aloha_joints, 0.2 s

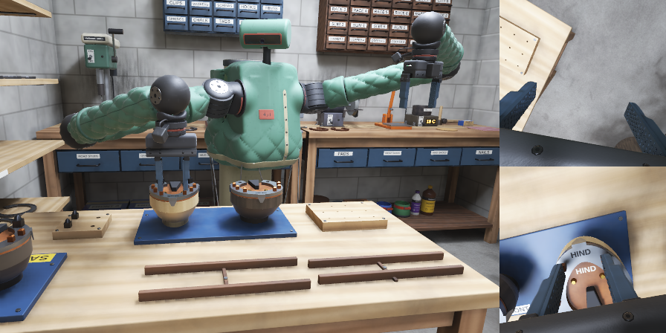R joints 50 73 -37 106 -97 106 43, 678 -569 952, 0 0 -100, -28 -96 0, 46. L joints 111 41 -92 104 -72 98 -117, 735 147 1140, 0 0 -100, 0 100 0, 110. Torso joints 570. Base. Camera 1479 -758 1198, -87 42 -24, 43 90 2
[1.940, 0.722, -1.606, 1.807, -1.256, 1.707, -2.040, 1.00, 0.879, 1.279, -0.654, 1.854, -1.686, 1.850, 0.754, 0.42, 0.570, 0.000, 0.000, 0.000]

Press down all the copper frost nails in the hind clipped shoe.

[1.943, 0.725, -1.605, 1.811, -1.254, 1.707, -2.038, 1.00, 0.898, 1.288, -0.642, 1.856, -1.671, 1.871, 0.717, 0.42, 0.570, 0.000, 0.000, 0.000]
